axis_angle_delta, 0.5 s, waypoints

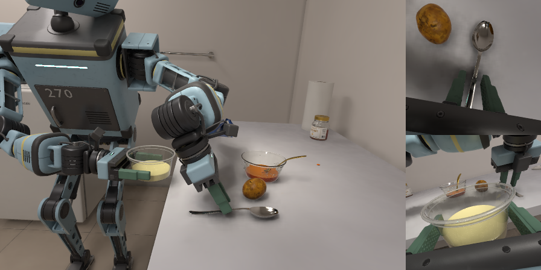R 459 351 792, 11 99 0, 99 -11 0, 103. L 597 530 777, -1 51 -86, 100 1 -1, 26. Camera 1107 474 1074, -96 1 -28, -1 100 5

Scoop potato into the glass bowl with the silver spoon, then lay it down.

right position: 0.0 0.0 0.0; rotation: 0.38 0.81 0.45 0.6; gripper: 9.8
left position: 0.2 0.6 -1.2; rotation: -0.49 0.07 -0.87 0.2
